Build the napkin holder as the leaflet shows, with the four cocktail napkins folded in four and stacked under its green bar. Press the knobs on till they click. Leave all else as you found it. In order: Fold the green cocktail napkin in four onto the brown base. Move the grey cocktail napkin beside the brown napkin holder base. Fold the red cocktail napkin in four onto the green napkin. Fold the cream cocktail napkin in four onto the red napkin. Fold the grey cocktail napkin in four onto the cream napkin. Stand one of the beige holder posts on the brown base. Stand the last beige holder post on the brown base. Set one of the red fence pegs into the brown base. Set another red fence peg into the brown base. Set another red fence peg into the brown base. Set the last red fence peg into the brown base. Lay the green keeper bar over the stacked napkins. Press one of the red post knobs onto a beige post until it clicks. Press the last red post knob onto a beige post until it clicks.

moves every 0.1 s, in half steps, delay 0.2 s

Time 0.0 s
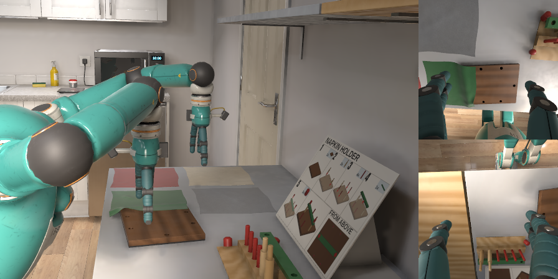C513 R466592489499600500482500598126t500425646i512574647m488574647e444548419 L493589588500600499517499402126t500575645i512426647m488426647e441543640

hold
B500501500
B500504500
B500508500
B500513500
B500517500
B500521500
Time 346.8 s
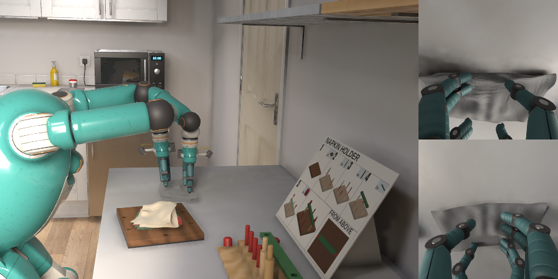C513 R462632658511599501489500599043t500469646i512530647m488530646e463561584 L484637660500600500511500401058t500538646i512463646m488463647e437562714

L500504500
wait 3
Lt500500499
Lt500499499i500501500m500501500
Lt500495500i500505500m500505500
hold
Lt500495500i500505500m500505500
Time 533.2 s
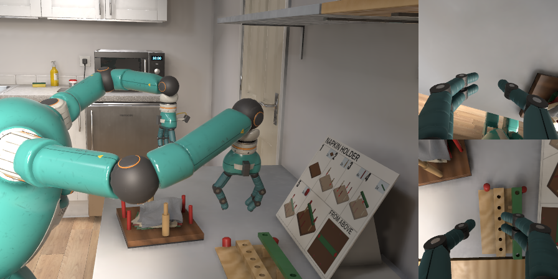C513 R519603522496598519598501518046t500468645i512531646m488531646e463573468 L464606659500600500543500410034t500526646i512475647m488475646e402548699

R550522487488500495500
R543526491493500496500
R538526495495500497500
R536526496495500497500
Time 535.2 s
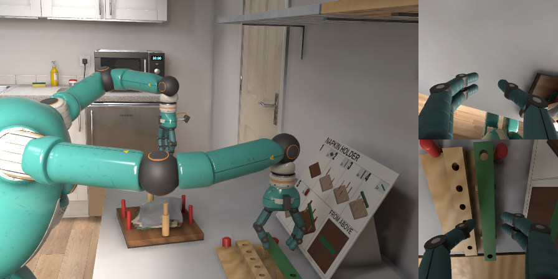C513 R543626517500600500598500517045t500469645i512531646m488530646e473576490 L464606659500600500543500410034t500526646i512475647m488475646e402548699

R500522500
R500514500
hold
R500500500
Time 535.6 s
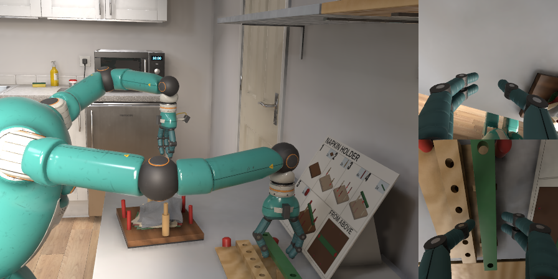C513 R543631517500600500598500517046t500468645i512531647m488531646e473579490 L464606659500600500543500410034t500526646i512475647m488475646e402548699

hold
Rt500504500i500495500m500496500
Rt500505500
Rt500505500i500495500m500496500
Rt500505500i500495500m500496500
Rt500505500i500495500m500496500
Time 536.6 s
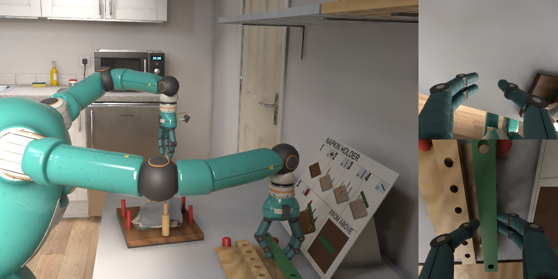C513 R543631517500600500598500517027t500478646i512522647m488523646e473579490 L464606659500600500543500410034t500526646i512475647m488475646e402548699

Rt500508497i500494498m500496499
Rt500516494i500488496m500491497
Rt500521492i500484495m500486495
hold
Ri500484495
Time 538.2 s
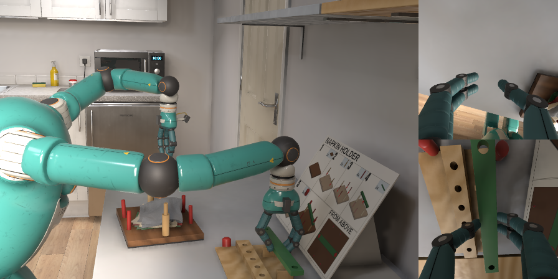C513 R543626517500600500598500517024t500480645i512521646m488521646e473577490 L464606659500600500543500410034t500526646i512475647m488475646e402548699

R499482498
R499482498
R500482500
R501482502
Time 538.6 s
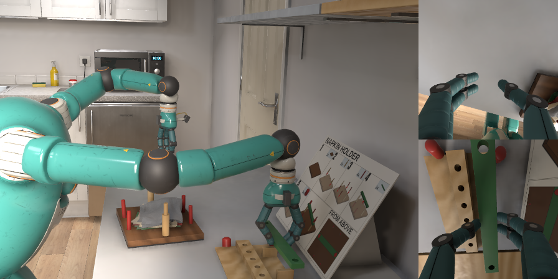C513 R543622517500600500598500517024t500480645i512521646m488521646e473574490 L464606659500600500543500410034t500526646i512475647m488475646e402548699

R500488500
R500496500
hold
hold
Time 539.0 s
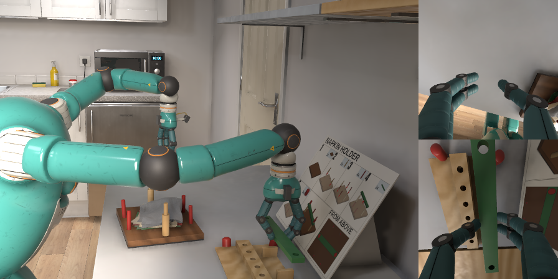C513 R543619517500600500598500517024t500480645i512521646m488521646e473573491 L464606659500600500543500410034t500526646i512475647m488475646e402548699

R489486505500498500500
R477472513
R473466514
R474468516500498500500
R472470519
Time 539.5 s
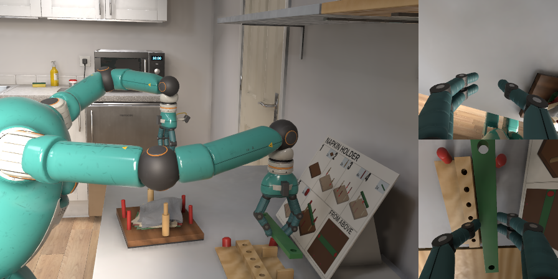C513 R540615518500600500598500518024t500480645i512521646m488521646e472572488 L464606659500600500543500410034t500526646i512475647m488475646e402548699

R467472522
R460478528501498502500
R456484534e493488483
R454490541500498500500e493482483
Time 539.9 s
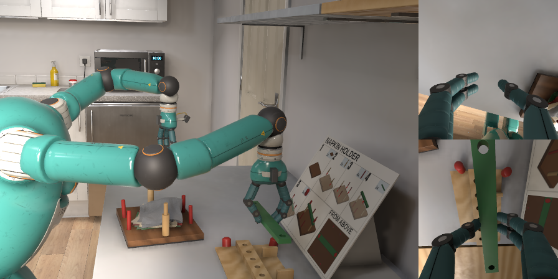C513 R533609523501600500598500519024t500480645i512521646m488521646e471571484 L464606659500600500543500410034t500526646i512475647m488475646e402548699

R450492544500496500500e494486487
R449496544e495486491
R449494544e496484493
R449494544501498502500e497488497
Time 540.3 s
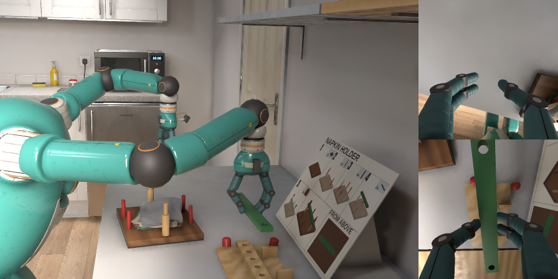C513 R524607530500600500598500521024t500480645i512521646m488521646e470569482 L464606659500600500543500410034t500526646i512475647m488475646e402548699

R449494544501496502500
R449492544
R449496544500498500500e502492508
R449494544502496499500e500478506
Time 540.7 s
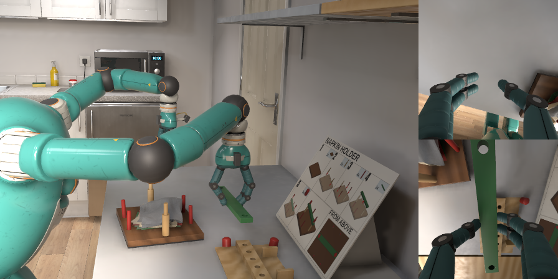C513 R511606541500600499597500523024t500480645i512521646m488521646e470566482 L464606659500600500543500410034t500526646i512475647m488475646e402548699

R449494544e501480510
R449494544501498502500
R448498543501498502500
R449496540
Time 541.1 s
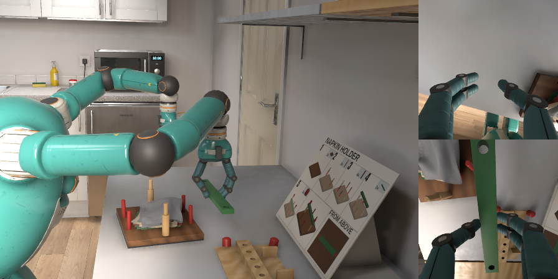C513 R500605551501600500597500525024t500480645i512521646m488521646e470563484 L464606658500600500543500410034t500526646i512475647m488475646e402547699

R449498538500498500500
R448500536500496500500
R450500536
R450500536501498502500
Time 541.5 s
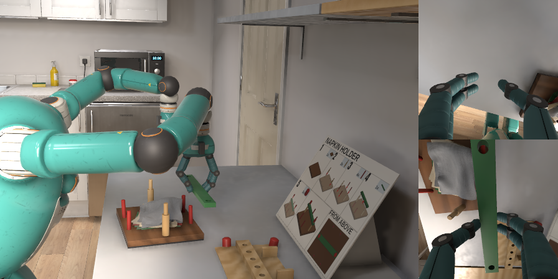C513 R489604559500600500596500527024t500480645i512521646m488521646e472563489 L464606658500600500543500410034t500526646i512475647m488475646e402547699

R450500536501498502500
R450500534
R450500534500498500500
R451502533500496500500
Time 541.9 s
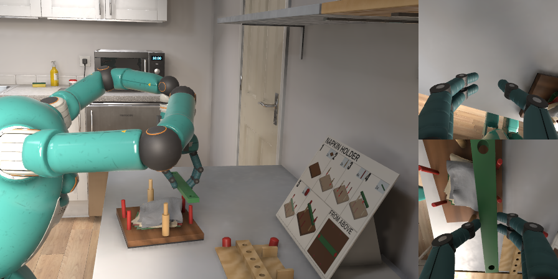C513 R478605567500600500596500529024t500480645i512521646m488521646e474563495 L464606659500600500543500410034t500526646i512475647m488475646e402547699

R457502530e504490528
R467504522e503494524
R475506516t500518493i500485495m500485494e503500516
R483506511
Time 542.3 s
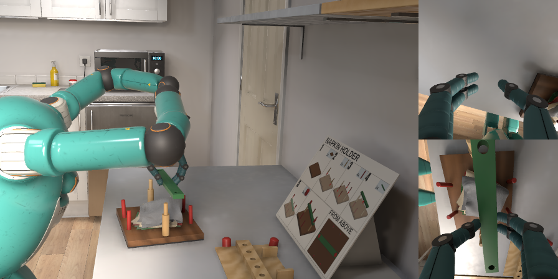C513 R468605574500600499595500530024t500480645i512521646m488521646e475562501 L464606659500600500543500410034t500526646i512475647m488475646e402548699

R486508508
R488506508
R490508507
R493506504
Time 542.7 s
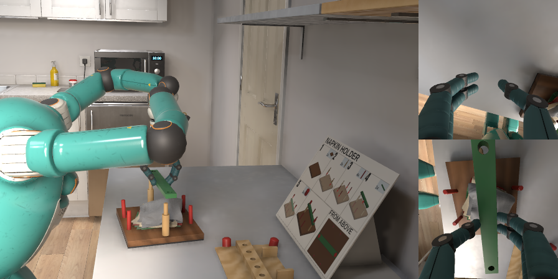C513 R465607576500600499595500530024t500480645i512521646m488521646e475562503 L464606659500600500543500410034t500526646i512475647m488475646e402548699

hold
hold
hold
R500502500502500499500
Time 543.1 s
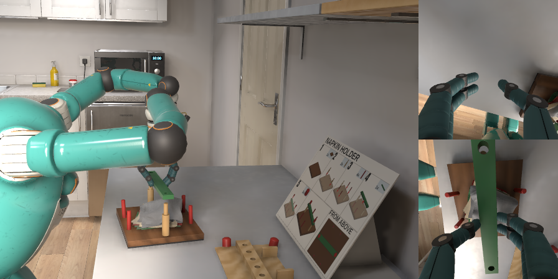C513 R463608577500600499595500530024t500480645i512521646m488521646e475563504 L464606659500600500543500410034t500526646i512475647m488475646e402548699

R498506501
R498506499502502499500
R498506499502502501500
R498506499504500501500
R498506499
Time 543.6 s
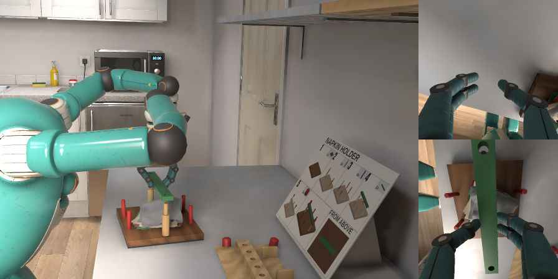C513 R463609577500600501596499529024t500480645i512521646m488521646e475563503 L464606659500600500543500410034t500526646i512475647m488475646e402548699

R498504501
hold
hold
hold
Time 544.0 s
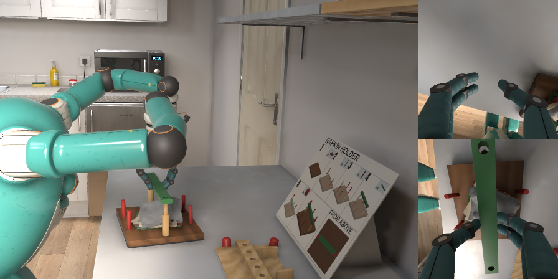C513 R463610577500600503595499530024t500480645i512521646m488521646e475564502 L464606658500600500543500410034t500526646i512475647m488475646e402548699

R500502500500502500500
R499504498
R499504498
R502504499
R500504500
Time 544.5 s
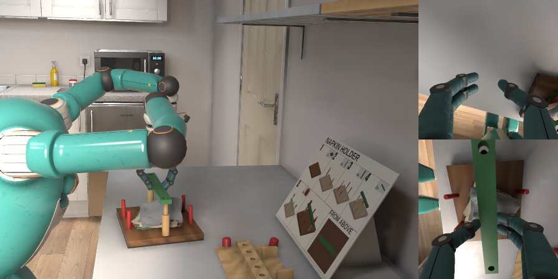C513 R463610576500600503596499529024t500480645i512521646m488521646e475565502 L464606659500600500543500410034t500526646i512475647m488475646e402548699

R500504500
R500504500
R500504500
R500506500
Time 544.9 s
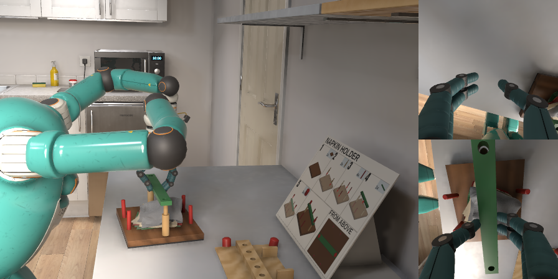C513 R463611576500600503596499529024t500480645i512521646m488521646e475565502 L464606659500600500543500410034t500526646i512475647m488475646e402548699

R500506500
R500506500
R500506500
R500506500
